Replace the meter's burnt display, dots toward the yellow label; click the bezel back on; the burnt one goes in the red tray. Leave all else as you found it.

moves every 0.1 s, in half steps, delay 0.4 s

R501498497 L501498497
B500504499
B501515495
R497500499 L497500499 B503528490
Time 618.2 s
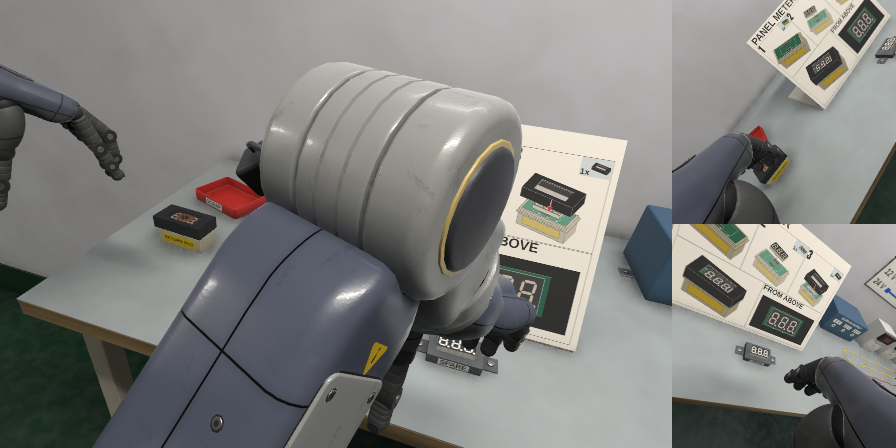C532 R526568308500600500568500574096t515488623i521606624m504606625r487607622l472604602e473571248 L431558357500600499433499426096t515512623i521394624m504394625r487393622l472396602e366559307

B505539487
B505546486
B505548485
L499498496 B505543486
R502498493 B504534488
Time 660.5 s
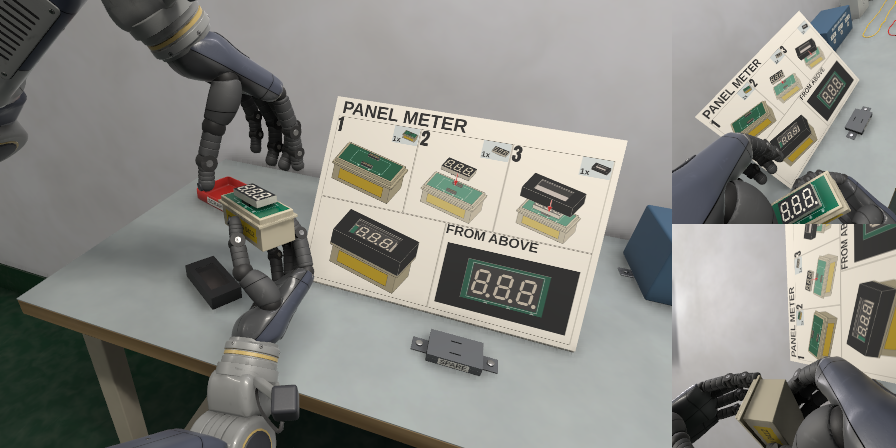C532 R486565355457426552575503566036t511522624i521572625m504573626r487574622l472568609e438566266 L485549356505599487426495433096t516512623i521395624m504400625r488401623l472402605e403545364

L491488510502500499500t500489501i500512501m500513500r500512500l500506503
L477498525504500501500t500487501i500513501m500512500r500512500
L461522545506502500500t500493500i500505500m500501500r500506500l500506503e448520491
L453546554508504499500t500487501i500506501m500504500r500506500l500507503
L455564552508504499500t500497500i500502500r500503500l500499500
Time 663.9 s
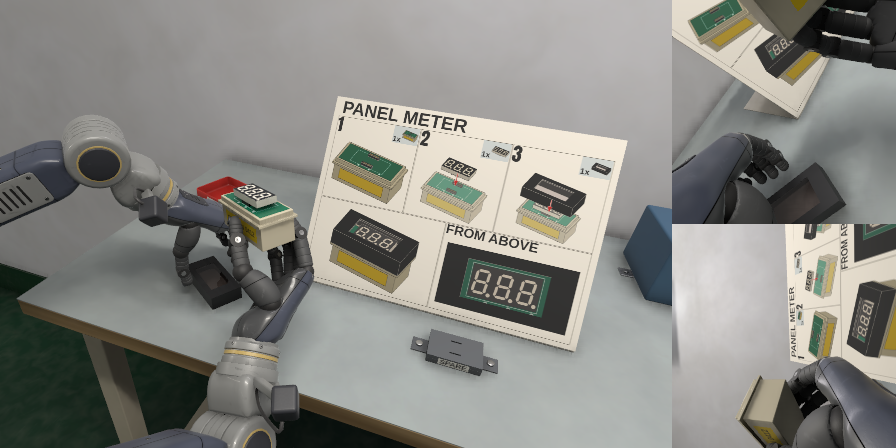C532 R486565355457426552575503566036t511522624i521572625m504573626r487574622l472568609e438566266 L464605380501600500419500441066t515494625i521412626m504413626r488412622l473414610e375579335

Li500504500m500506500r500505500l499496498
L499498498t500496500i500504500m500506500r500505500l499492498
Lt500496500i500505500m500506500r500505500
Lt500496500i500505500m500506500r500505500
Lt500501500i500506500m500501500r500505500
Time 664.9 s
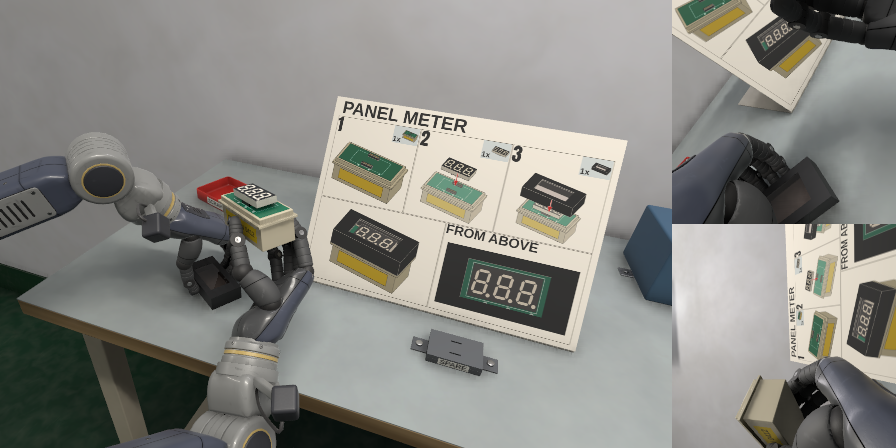C532 R486565355457426552575503566036t511522624i521572625m504573626r487574622l472568609e438566266 L464608380501600500419501441046t515487625i521425626m504426626r487428622l472410609e374580334

L499464496i500523493r501506499
L497434497499500498500i500525492m501515495l500502501
L497410497499500496500t502455483
L496398499497500497500e498452549
L493396498r500507498l500499500e500444553
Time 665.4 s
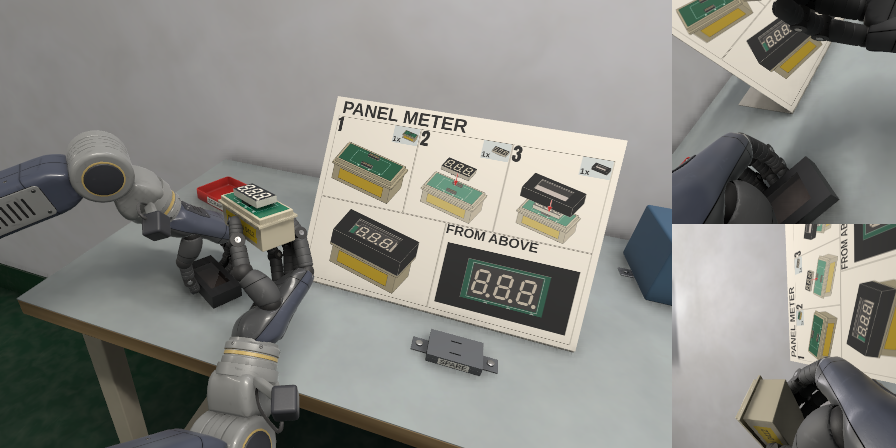C532 R486565355457426552575503566036t511522624i521572625m504573626r487574622l472568609e438566266 L464604380501600500419501441041t517484624i521427625m503428625r487429622l472411609e374579335

L493394498497500497500e505442549
L497394497e510442547
L503394490497500497500e517438549
L511396483495500498500e523436547
L524404471495500498500e537434544
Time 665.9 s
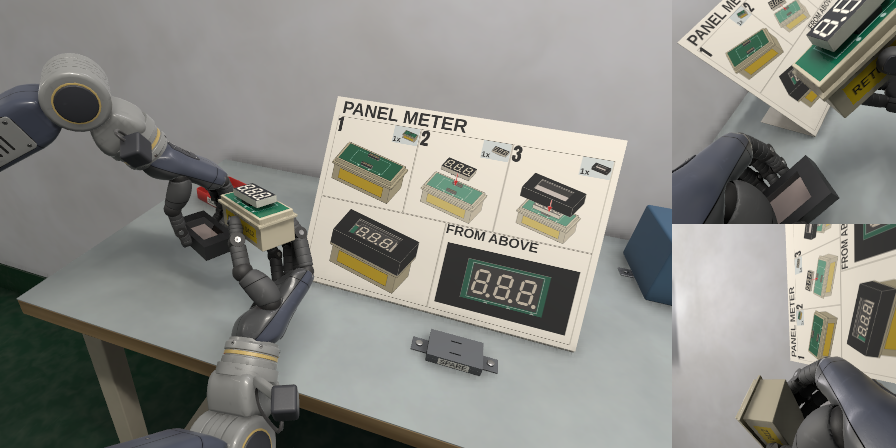C532 R486565355457426552575503566036t511522624i521572625m504573626r487574622l472568609e438566266 L462580380503600498419502441041t517484624i521427625m504428625r487429622l472413610e374566348

L539414459495500498500t500455483e546438541
L551430446e555444536
L563446438496500499500e566450530
L567468432495500498500e569464521
L565486433495500498500e562478512
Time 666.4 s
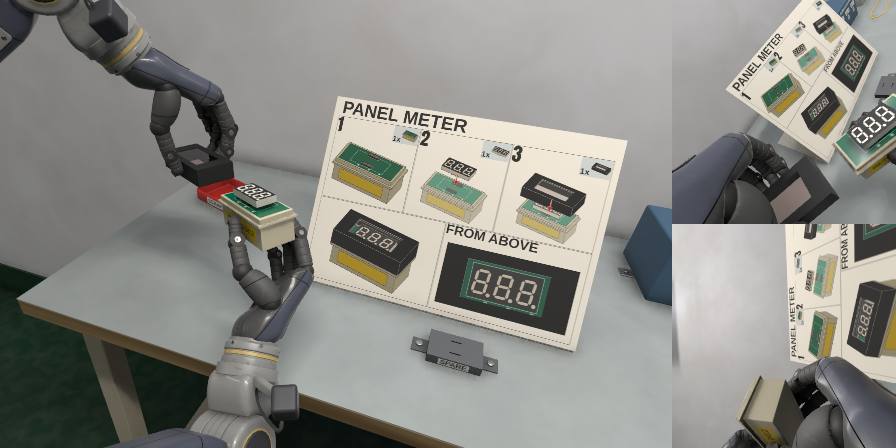C532 R486565355457426552575503566036t511522624i521572625m504573626r487574622l472568609e438566266 L467550374506600494419502441041t517484625i521427625m504428625r487430622l472413610e382548360

L548504449
L525514470499500498500
L510512486499500498500
hold
hold
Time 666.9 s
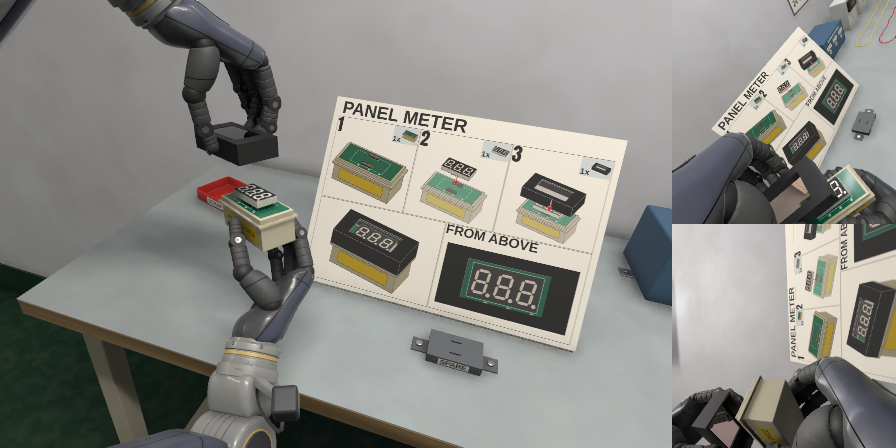C532 R486565355457426552575503566036t511522624i521572625m504573626r487574622l472568609e438566266 L484543358507599490419500441041t516484625i521427625m504428625r487429622l472413610e399539366

hold
L501510496500504500500
L500524494502506499500
Rt505542482m501485495r500493498 L500532494502506499500
L500534494
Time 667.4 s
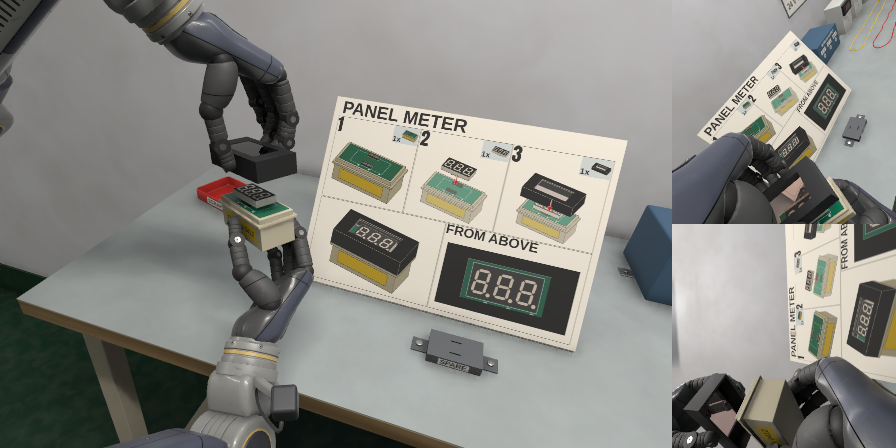C532 R486565355457426552575503566036t511522624i521572625m504573626r487574622l472568609e438566266 L485545357508599490419500441041t516484625i521427625m504428625r487429622l472413610e400540365

L500528494500502500500
L500522494
L501518496
L501512496
L501512496
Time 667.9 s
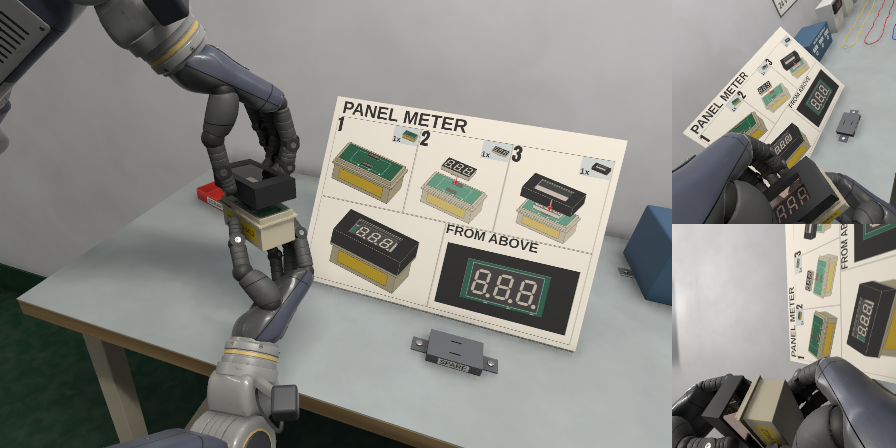C532 R486565355457426552575503566036t512522624i521572625m504573626r487574622l472568609e438566266 L486553356508599490417501444041t516484625i521427625m504428625r487429622l472413610e398547363

L502512495t500455483r501507498
L500514494
L500516494500500500500
L501518496
L501516496
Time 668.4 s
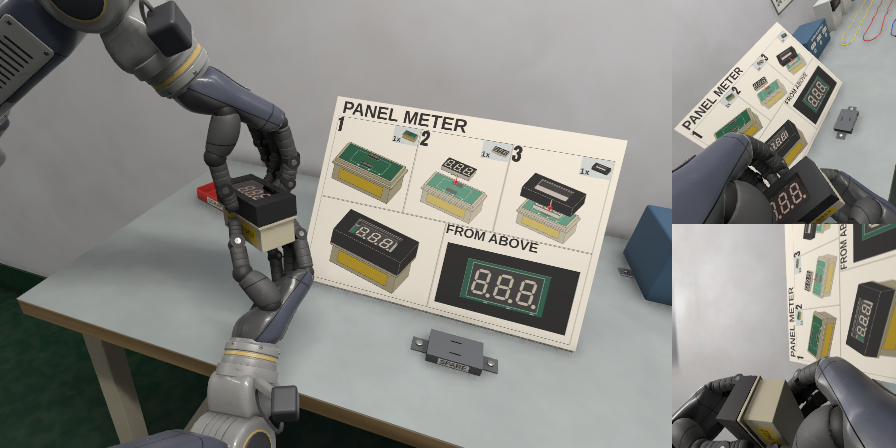C532 R486566355457427553575504566036t511522624i521571625m504573625r487574622l472568609e438566266 L486557356508599490417501444041t516484624i521427625m504428625r487429622l472413610e397550362

L499514496i499523493r501506499
hold
L499504496
Rt510543482m501486495r501494499 L497496497e498492505
L497492497
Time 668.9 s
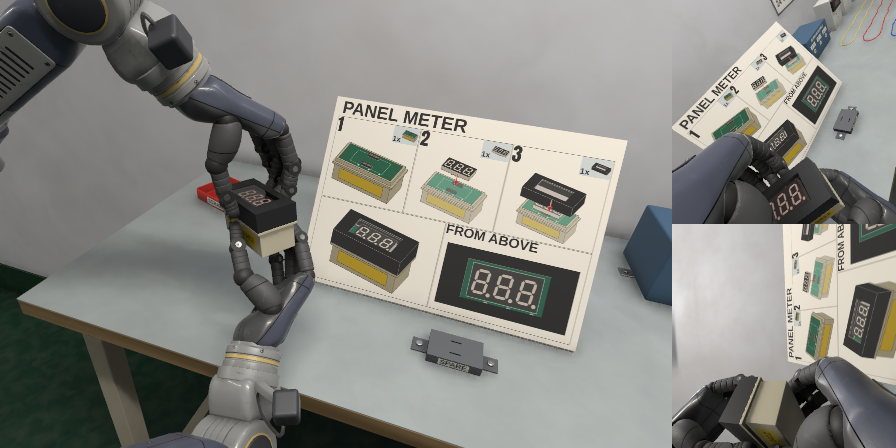C532 R486566355457427553575504566035t509522624i520571625m504573625r487575622l472568609e438566266 L486558356509599491417502444041t515485624i521428625m504428625r488429621l472413610e396551362

L497490499
L499490498
L499492498
hold
L499494498
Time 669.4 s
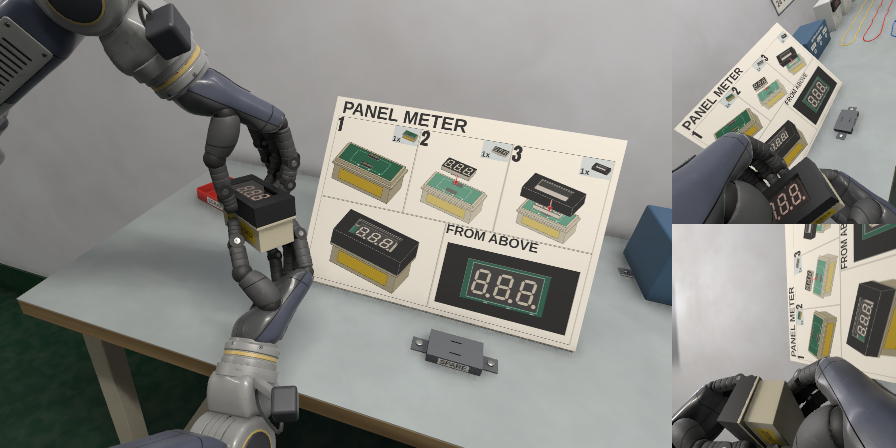C532 R486565355457426552575503566036t511521624i521571625m504573625r487575622l472568609e438566266 L486556356508599490417502444041t515484624i521428625m504428625r488429622l472413610e397549363

hold
Rt506543482m500486496
Rt504534489i499482495m500490497r500496499
Rt501512498i500494499m500496499r500499500
Rt500499500i500501500m500501500r500501500l500501500
Rt500498500i500502500m500502500r500502500l500503500
Rt500498500i500503500m500503500r500504500l500504500
Rt500497500i500504500m500504500r500505500l500505500
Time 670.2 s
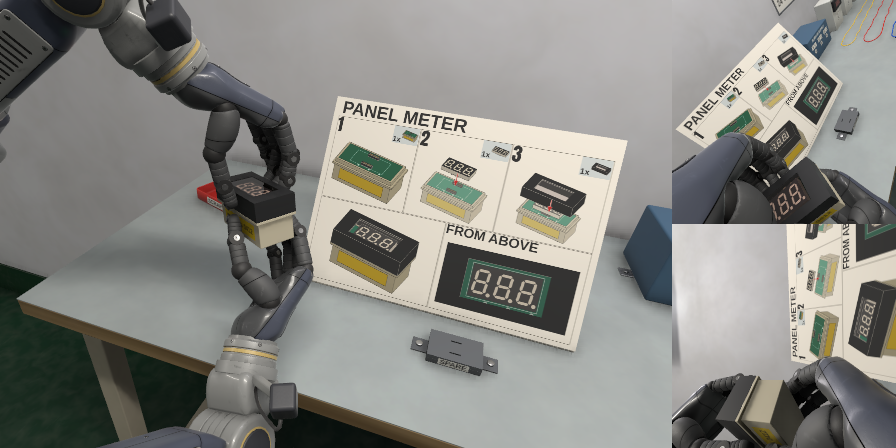C532 R486564355457426552575503566037t512520624i521571625m504573625r487574622l472568609e437566266 L486556356508599490417501444041t515484624i521427625m504428625r488429622l472413610e397549363

Rt502491500i500509500m500509500r500508500l501511500
Rt502493500i500506500m500506500r500505500l501510500
Rt502497500m500502500r500501500l500508500
Rt502500500l500504500
R501500496t501501500m500499500 L501496496t503454483r500507498
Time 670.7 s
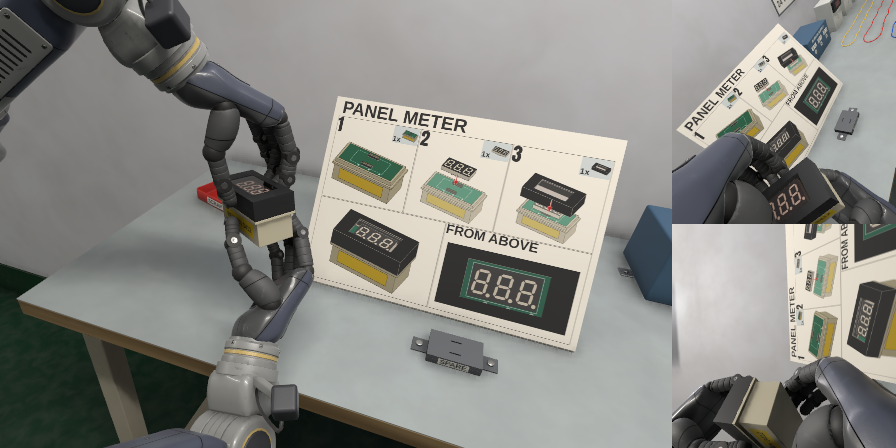C532 R486565355457426552575503566052t513513624i521579626m504581625r487582622l473577610e438566266 L486555356508599490417501444041t514484624i521428625m504428625r488429622l472413610e397549363

R505508490 L501486496
R511518483 L497476499
R522534471 L486472515501496502500
R527546463 L473476533503490501500
R522540467 L457500553503486501500e458502494
R514524478 L444528570503482503500e442522484
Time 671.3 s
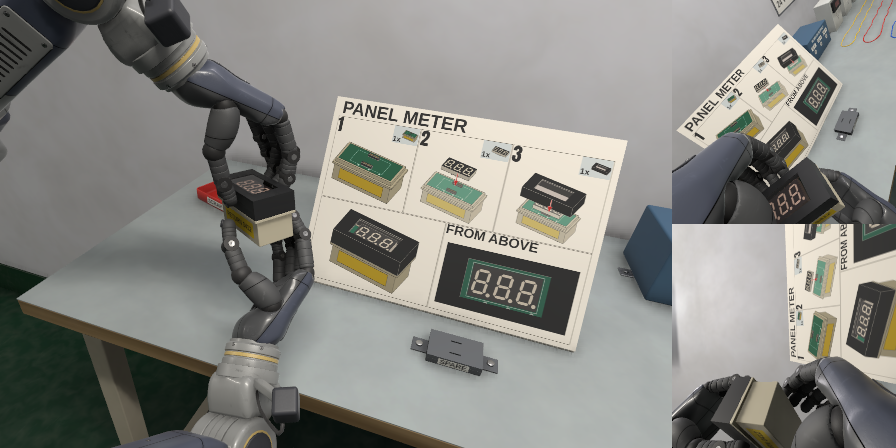C532 R486566354457426552575503566054t515512624i521581625m504581625r487582622l473583610e439567266 L486554356508599490417501444041t514484624i521428625m504428625r487429622l472413610e398547364

R505510490 L441546574504480505500e441534478
L442554571503482503500e446538472
L446556570503482503500t504454483e449538469
L447558567504482505500e458532470
L447560567504482505500e462532469
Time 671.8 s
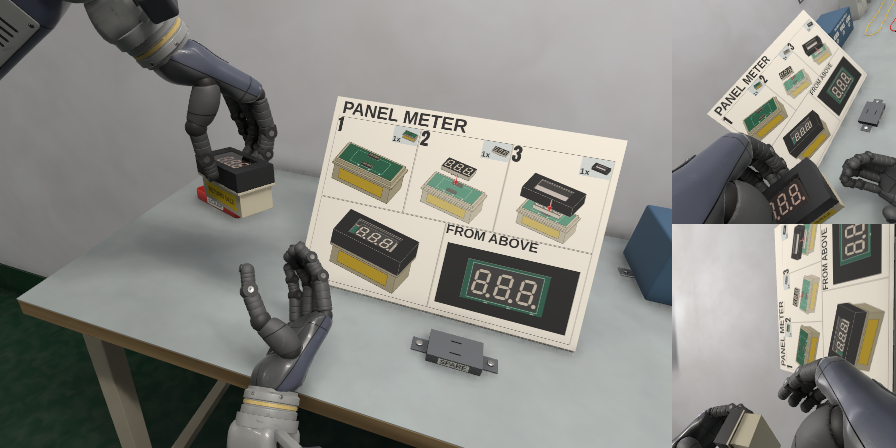C532 R492576347457426552575503566054t515512624i521581625m504581625r487582622l473583610e443572264 L475555370507600493424501435041t514484624i521428625m504428625r487429622l472413610e386550361

L447560567503482503500e468532469
L448562565503482503500e472530469
L450564564503482503500e479528471
L452568561504482505500e484528474
L454570556504482505500e490526476
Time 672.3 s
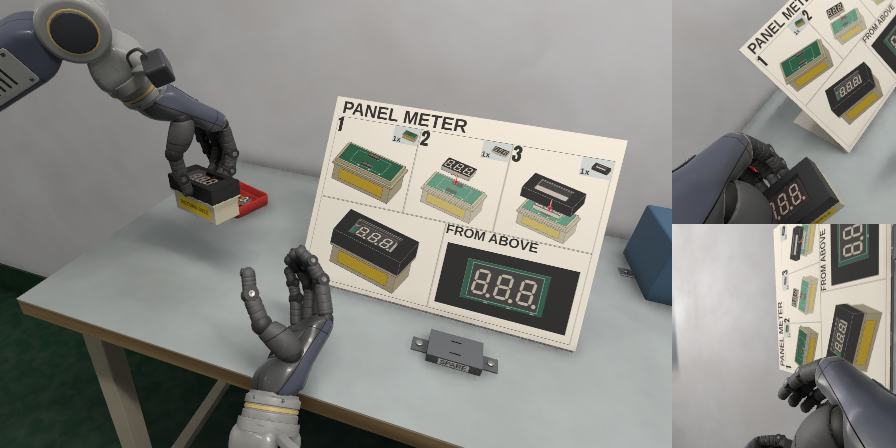C532 R492576347457426552575503566054t515512624i521581625m504581625r487582622l473583610e443572264 L460572390504600496437500422041t515484624i521427625m504428625r487429622l472413610e374560352

L468564541503484503500e497524478
L483554523503490501500t502464490i500518496m500511497r500505499e500522481
R501500496 L492538507503494501500t500487498i500506499m500504499r500502500
L497522499t500501500i500499500m500499500r500499500
L501508496t500502500i500498500m500498500r500498500l500498499
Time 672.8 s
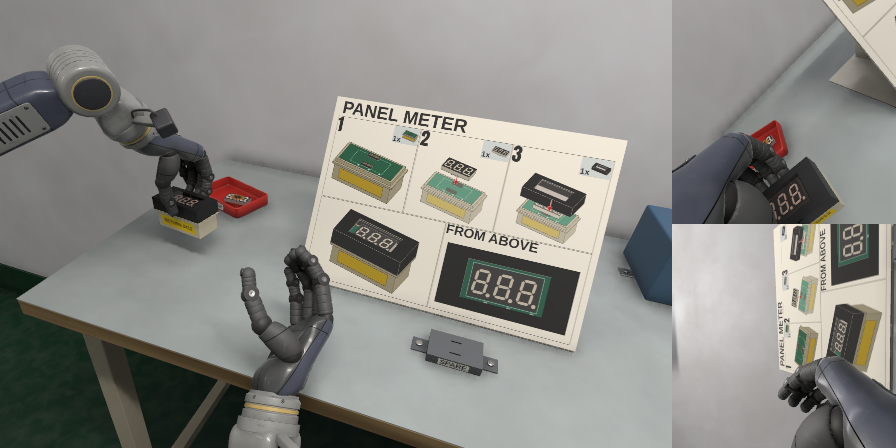C532 R492576347457426552575503566054t515512624i521581625m504581625r487582622l473583610e443572264 L446592407501600499451500413041t515484624i521427625m504428625r487429622l472413610e370567345

L501500497t500503500i500497500m500497500r500496500l500496499
Lt500503500i500496500m500496500r500496500l500495498
Lt500508499i500490500m500490500r500488500l500490496
Lt500505500i500492500r500490500l500492497
Lt500501500
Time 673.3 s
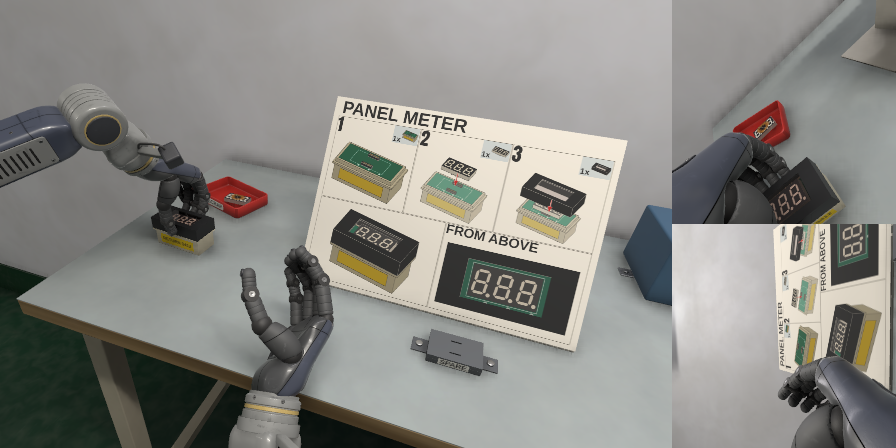C532 R492576347457426552575503566054t515512624i521581625m504581625r487582622l473583610e443573264 L445600409500600500454500411047t516487625i521425626m504426625r487427622l473413610e371570342

L499496498l499498499
L499486498l500502501
L499474496l500504502
L501452496t500499500l500505502
L501432497l500505502
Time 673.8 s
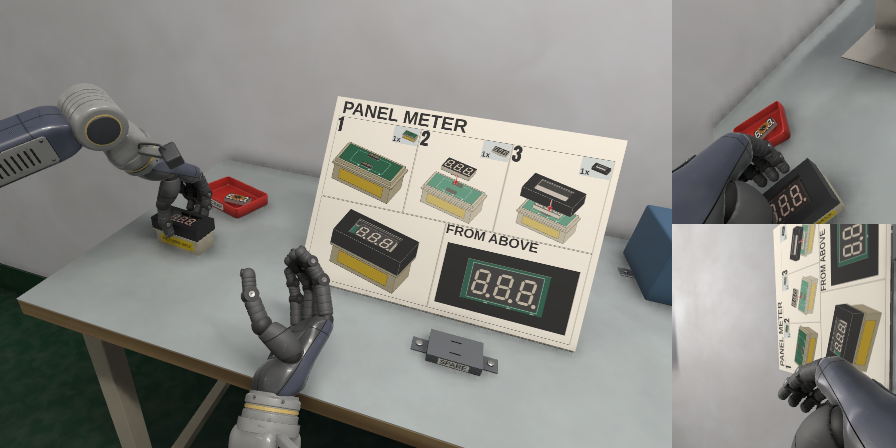C532 R492576347457426552575503566054t515512624i521581625m504581625r487582622l473583610e443573264 L445600410500600500454500411062t515493624i521416626m504416625r487415622l473404607e371570342

L499422498e498460530
L499426496e497458529
L501444496
L501464497
L499482498
